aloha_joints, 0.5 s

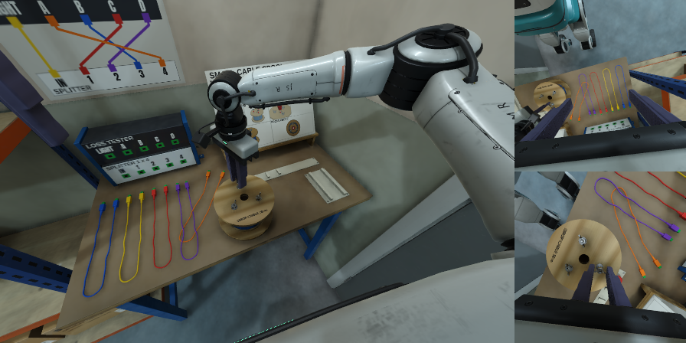R joints 105 18 -108 86 -75 78 -53, 490 -62 129, 1 0 -100, 89 46 0, 27. L joints 153 41 -120 95 -45 102 -133, 380 231 404, 0 0 -100, 0 100 0, 128. Torso joints 367. Base. Camera 148 -22 517, 67 -19 -72, -28 -96 0
[2.665, 0.719, -2.091, 1.665, -0.784, 1.788, -2.325, 1.00, 1.829, 0.310, -1.881, 1.496, -1.310, 1.369, -0.924, 0.21, 0.367, 0.000, 0.000, 0.000]

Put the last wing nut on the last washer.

[2.664, 0.719, -2.092, 1.663, -0.784, 1.788, -2.326, 1.00, 1.808, 0.309, -1.891, 1.498, -1.329, 1.348, -0.919, 0.12, 0.367, 0.000, 0.000, 0.000]
